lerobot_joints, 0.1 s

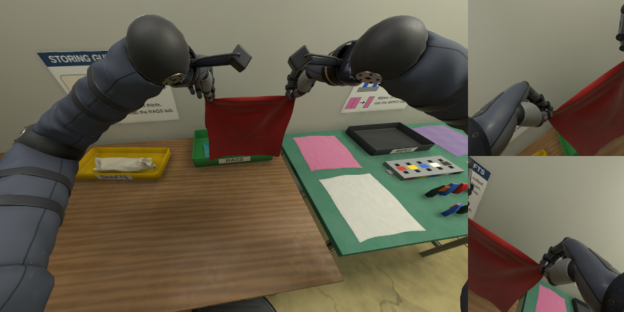R joints 104 52 -72 121 57 -80 64, 551 -156 1196, 43 8 -90, 90 9 44, 0, tips 16 44 122, 22 57 125, 4 54 124, -12 52 122, -27 53 110. L joints 90 27 -56 118 41 -104 66, 545 66 1197, 43 -6 -90, -90 3 -44, 0, tips 15 -41 125, 22 -53 126, 4 -51 125, -13 -47 122, -28 -49 109. Torso joints 655. Base. Head 0 44. Camera 133 1 1370, 72 0 -70, 0 -100 0
{"right_j1.pos": 103.6, "right_j2.pos": 51.6, "right_j3.pos": -71.6, "right_j4.pos": 120.9, "right_j5.pos": 57.2, "right_j6.pos": -79.9, "right_j7.pos": 63.7, "right_grip.pos": 0, "right_thumb_x.pos": 16.4, "right_thumb_y.pos": 44.2, "right_thumb_z.pos": 122.1, "right_index_x.pos": 21.5, "right_index_y.pos": 57.4, "right_index_z.pos": 125.5, "right_middle_x.pos": 4.1, "right_middle_y.pos": 54.1, "right_middle_z.pos": 123.9, "right_ring_x.pos": -12.4, "right_ring_y.pos": 51.6, "right_ring_z.pos": 121.8, "right_little_x.pos": -27.4, "right_little_y.pos": 53.4, "right_little_z.pos": 109.5, "left_j1.pos": 90.2, "left_j2.pos": 27.1, "left_j3.pos": -56.0, "left_j4.pos": 117.6, "left_j5.pos": 40.9, "left_j6.pos": -104.1, "left_j7.pos": 66.0, "left_grip.pos": 0, "left_thumb_x.pos": 15.0, "left_thumb_y.pos": -41.1, "left_thumb_z.pos": 125.0, "left_index_x.pos": 21.9, "left_index_y.pos": -53.1, "left_index_z.pos": 126.5, "left_middle_x.pos": 4.3, "left_middle_y.pos": -51.0, "left_middle_z.pos": 125.1, "left_ring_x.pos": -12.6, "left_ring_y.pos": -47.2, "left_ring_z.pos": 121.9, "left_little_x.pos": -28.0, "left_little_y.pos": -49.3, "left_little_z.pos": 109.1, "t1.pos": 654.8, "forward.pos": 0.0, "left.pos": 0.0, "turn_left.pos": 0.0, "pan.pos": 0.0, "tilt.pos": 44.0}

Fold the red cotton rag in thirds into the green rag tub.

{"right_j1.pos": 103.6, "right_j2.pos": 51.8, "right_j3.pos": -71.5, "right_j4.pos": 120.9, "right_j5.pos": 57.3, "right_j6.pos": -79.8, "right_j7.pos": 63.6, "right_grip.pos": 0, "right_thumb_x.pos": 16.9, "right_thumb_y.pos": 53.6, "right_thumb_z.pos": 118.0, "right_index_x.pos": 20.6, "right_index_y.pos": 48.0, "right_index_z.pos": 122.2, "right_middle_x.pos": 4.3, "right_middle_y.pos": 53.1, "right_middle_z.pos": 123.7, "right_ring_x.pos": -12.4, "right_ring_y.pos": 51.6, "right_ring_z.pos": 121.8, "right_little_x.pos": -27.3, "right_little_y.pos": 53.3, "right_little_z.pos": 109.5, "left_j1.pos": 90.4, "left_j2.pos": 26.8, "left_j3.pos": -56.1, "left_j4.pos": 117.2, "left_j5.pos": 40.8, "left_j6.pos": -104.1, "left_j7.pos": 65.9, "left_grip.pos": 0, "left_thumb_x.pos": 17.4, "left_thumb_y.pos": -61.3, "left_thumb_z.pos": 117.3, "left_index_x.pos": 19.9, "left_index_y.pos": -38.8, "left_index_z.pos": 121.4, "left_middle_x.pos": 4.6, "left_middle_y.pos": -46.4, "left_middle_z.pos": 122.7, "left_ring_x.pos": -12.6, "left_ring_y.pos": -47.4, "left_ring_z.pos": 121.9, "left_little_x.pos": -27.9, "left_little_y.pos": -49.3, "left_little_z.pos": 109.1, "t1.pos": 654.8, "forward.pos": 3.9, "left.pos": 0.1, "turn_left.pos": 3.4, "pan.pos": 0.0, "tilt.pos": 44.0}
